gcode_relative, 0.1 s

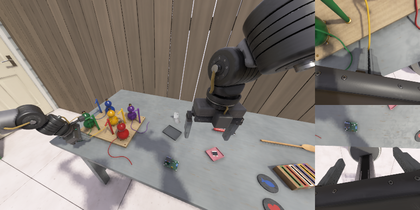R 364 -130 315, 0 0 -100, 0 -100 0, 110. L 509 462 50, 36 -20 -91, -79 -59 -18, 2. Camera 138 7 582, 81 6 -58, 7 -100 0

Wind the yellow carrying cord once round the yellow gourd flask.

T2 G91 G1 X0.4 Y0.1 Z-1.6 A0.0 B0.0 C0.0 S0.4
